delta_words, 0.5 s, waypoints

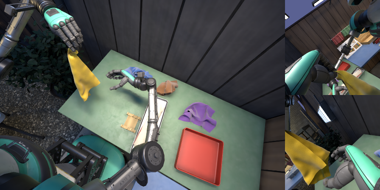R -140 599 362, -92 27 -30, -31 1 95, 67, tips 15 6 124, 21 88 125, 4 88 125, -12 88 121, -28 90 109. L -243 376 370, 39 82 -42, -56 57 60, 0, tips 13 -39 125, 18 -51 126, 3 -48 126, -13 -47 121, -28 -48 110. Base. Camera 1560, 5 90 43, 100 -5 0

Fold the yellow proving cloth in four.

R left 55 down 2 near 4 ccw 2 tipleft 1 open 1t500500500i500500500m500500500r500500500l500500500 L near 1 tipaway 0t504476491i502515494m501507496r500499500l500500500 B500500500
